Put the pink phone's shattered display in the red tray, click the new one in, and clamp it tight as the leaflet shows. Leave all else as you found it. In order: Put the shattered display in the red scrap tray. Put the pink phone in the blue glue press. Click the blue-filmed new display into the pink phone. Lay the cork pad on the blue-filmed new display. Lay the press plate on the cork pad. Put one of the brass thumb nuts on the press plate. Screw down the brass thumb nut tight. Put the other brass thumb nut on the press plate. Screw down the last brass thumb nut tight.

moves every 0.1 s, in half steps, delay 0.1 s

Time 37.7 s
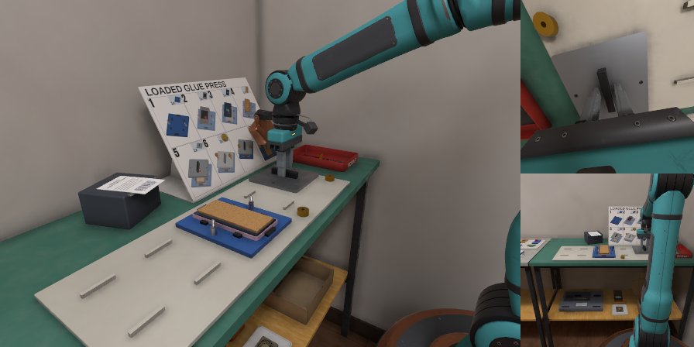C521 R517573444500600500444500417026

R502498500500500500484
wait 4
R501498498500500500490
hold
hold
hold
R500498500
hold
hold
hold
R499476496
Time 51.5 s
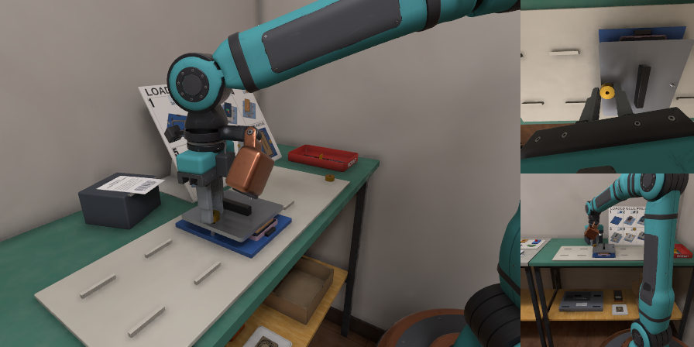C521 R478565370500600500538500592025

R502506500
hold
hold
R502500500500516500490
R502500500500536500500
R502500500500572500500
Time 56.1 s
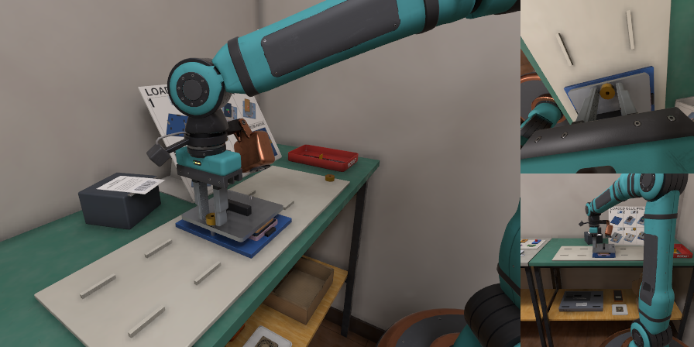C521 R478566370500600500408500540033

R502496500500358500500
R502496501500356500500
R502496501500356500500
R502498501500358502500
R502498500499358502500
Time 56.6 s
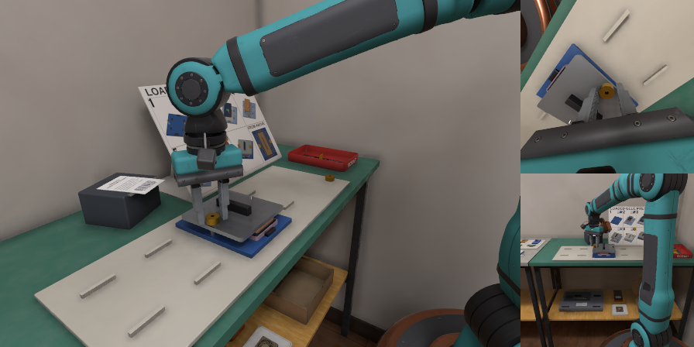C521 R478566370501600500418501442033

R502498500498358500500
R502498500500358500500
R502498500500358500500
R502498501500356502500
R502496501498356500500
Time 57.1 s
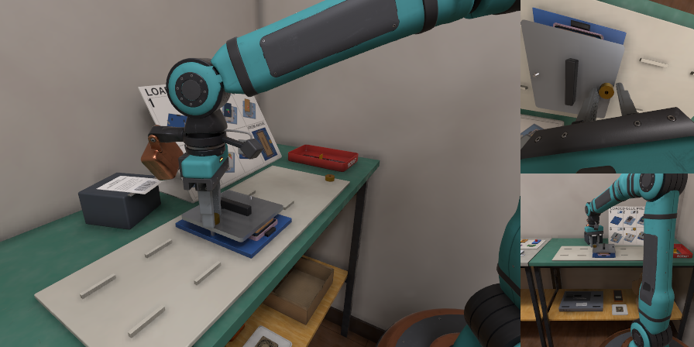C521 R478566370500600500507500400033

R502496501498358500500
R502498500500358500500
R502498500500358500500
R502498500500358500500
R502498501498358500500
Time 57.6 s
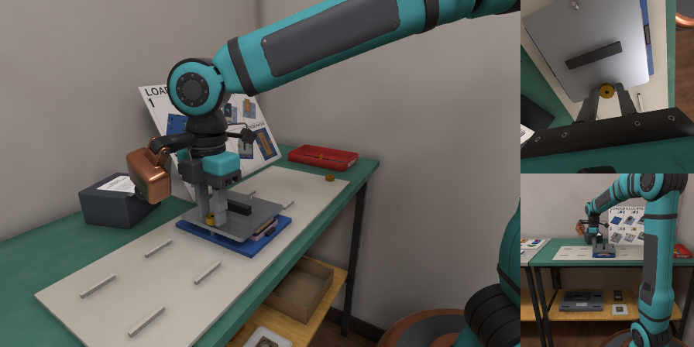C521 R478566370500600500589500454033

R502498501498356500500
R502498501500356500500
R502496500500358500500
R502498500500358500500
R502498500500358500500
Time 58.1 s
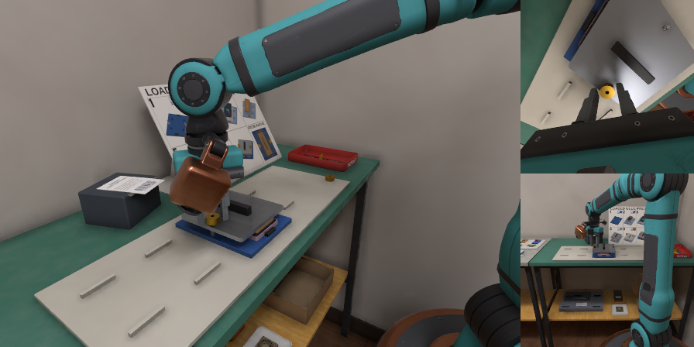C521 R478566370500600500586500552033

R502498500500368500485
R502496500500418500500
R500496500500482500500
R500496500500550500500
R500498500500598500500
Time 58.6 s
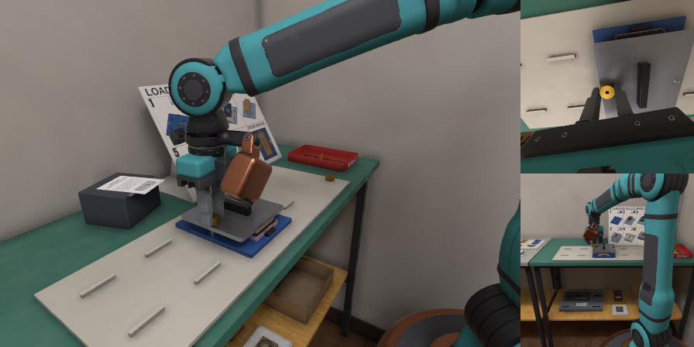C521 R478566370500600500554500584025

R500498500500626500490
R500496500500636500500
R500496500500640500500
R500498500500642500500
R502498500500642500500
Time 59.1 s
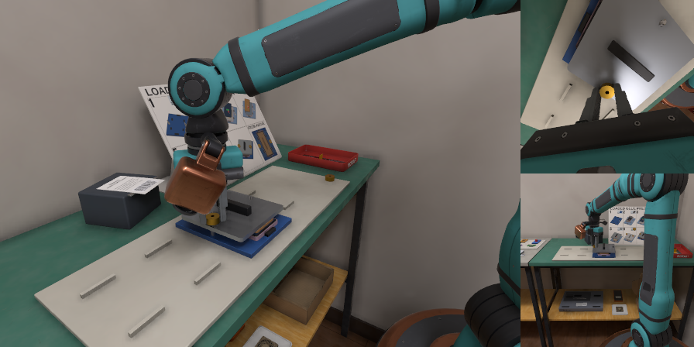C521 R478566370500600500600500507025

R502498500500642500500
R502498500500642500500
R502498500500640500500
R502498500500640500500
R502498500500638500500
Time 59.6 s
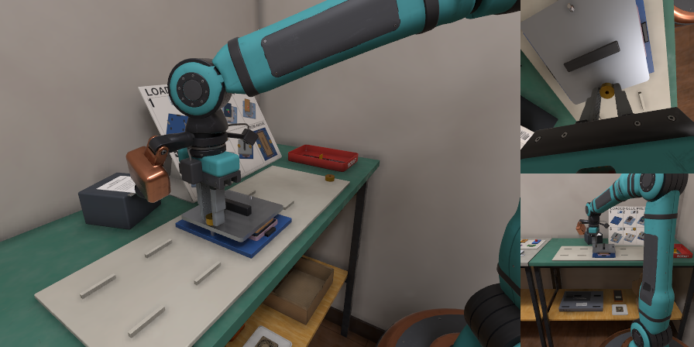C521 R478566370500600500559500419025

R502496500500638500500
R502496500500638500500
R502496500500640500500
R502498500500640500500
R502498500500640500500
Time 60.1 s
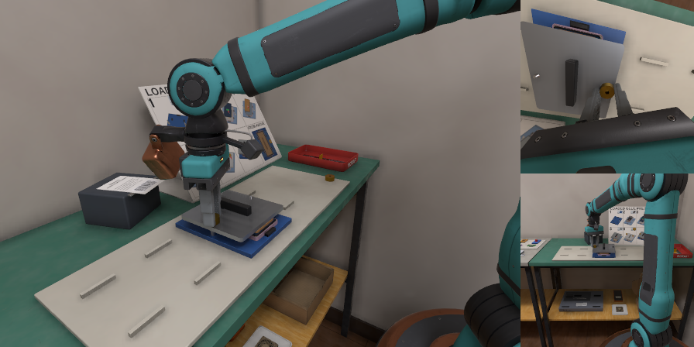C521 R478566370500600500465500406025

R502498500500640500500
R502498500500640500500
R502496500500640500500
R502496500500638500500
R501498498500638500500
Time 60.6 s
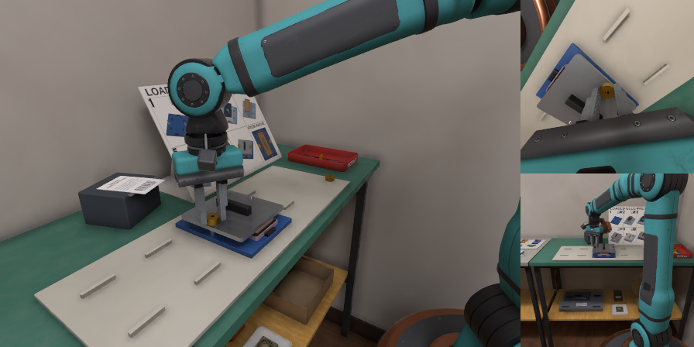C521 R478566370500600500402500479025

R501498498500638500500
R501498498500640500500
R501498498500640500500
R501496498500640500500
R500498500500640500500
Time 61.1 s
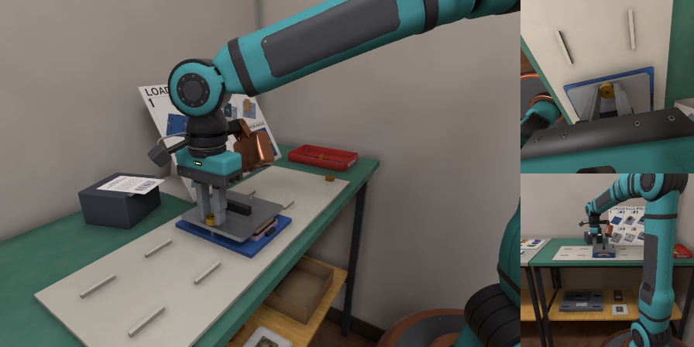C521 R478566370500600500430500571025

R500498500500632500500
R500496500500594500500
R500496500500552502500
hold
hold
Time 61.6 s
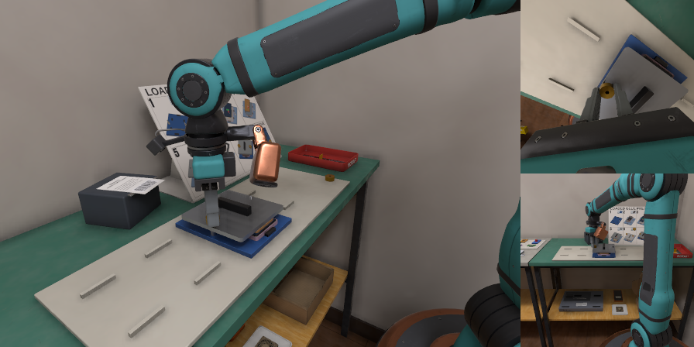C521 R478566370501600500484500599025

hold
hold
R502498500500500500500
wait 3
R500498500500456502510
R500496500500412502508
